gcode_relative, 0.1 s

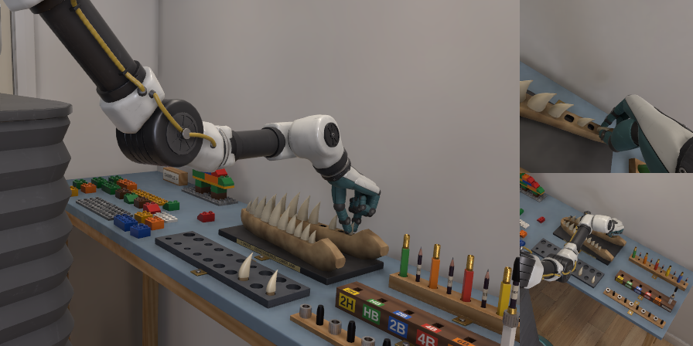R 633 -320 872, 8 -1 -100, 94 -33 8, 0, tips 14 40 123, 16 56 125, 7 45 63, -10 42 56, -22 42 51. Base. Camera -357 -817 1195, 79 58 -20, 60 -80 4

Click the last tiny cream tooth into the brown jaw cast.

G91 G1 X1.1 Y0.7 Z0.5
